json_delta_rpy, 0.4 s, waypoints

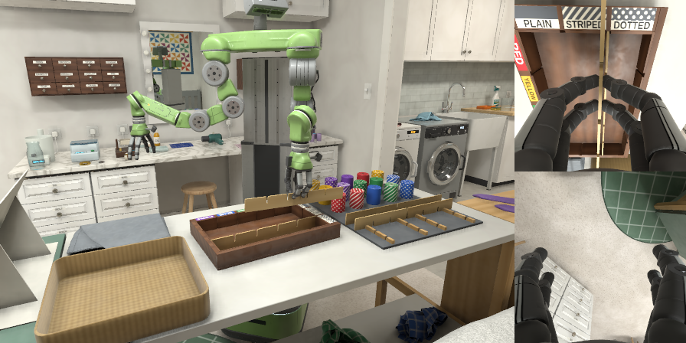R 180 -560 172, 0 0 -100, 100 2 0, 126, tips 18 -74 147, 18 74 147, -18 74 147, -18 -74 147. L 486 254 142, 3 -3 -100, 73 68 0, 0, tips 18 7 145, 18 -7 146, -18 -7 146, -18 7 146. Base. Camera 1583 441 535, -92 -28 -27, -28 96 -1

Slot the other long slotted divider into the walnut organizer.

{"right": {"position": {"x": -0.1, "y": -0.4, "z": -0.1}, "thumb": {"thumb_x": 0.0, "thumb_y": 0.1, "thumb_z": 0.0}, "index": {"index_x": 0.0, "index_y": -0.1, "index_z": 0.0}, "middle": {"middle_x": 0.0, "middle_y": -0.1, "middle_z": 0.0}, "ring": {"ring_x": 0.0, "ring_y": 0.1, "ring_z": 0.0}}, "left": {"position": {"x": 36.7, "y": -135.2, "z": -12.8}, "rotation": {"roll": -3.6, "pitch": -2.2, "yaw": 0.5}, "thumb": {"thumb_x": 0.0, "thumb_y": -15.3, "thumb_z": -8.0}, "index": {"index_x": 0.0, "index_y": 22.6, "index_z": -12.7}, "middle": {"middle_x": 0.0, "middle_y": 23.8, "middle_z": -13.0}, "ring": {"ring_x": 0.0, "ring_y": -23.6, "ring_z": -13.9}}, "base": {"forward": -0.2, "left": -0.1, "turn_left": 0.0}}
